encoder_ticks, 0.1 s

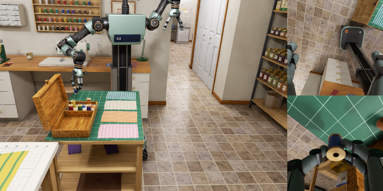R joints -15 56 117 41 -88 -13, 387 -453 957, 13 -19 -97, 82 57 0, 21, tips 0 -20 146, 12 18 146, -12 18 147. L joints 19 147 125 -32 79 -71, 314 326 1371, 0 0 -100, 0 -100 0, 126, tips 0 75 145, 12 -74 147, -12 -74 147. Torso joints 829. Base. Camera 2010 -467 1582, -87 29 -40, 30 95 3
1882,2688,3374,2512,1048,1899,21,0,-20,146,12,18,146,-12,18,147,2265,3718,3476,1685,2946,1239,126,0,75,145,12,-74,147,-12,-74,147,829,0,0,2048

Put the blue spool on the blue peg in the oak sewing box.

1978,2612,3343,2475,961,1838,6,0,-11,143,12,14,145,-12,10,145,2264,3717,3475,1685,2946,1239,126,0,75,145,12,-74,147,-12,-74,147,829,0,0,2048
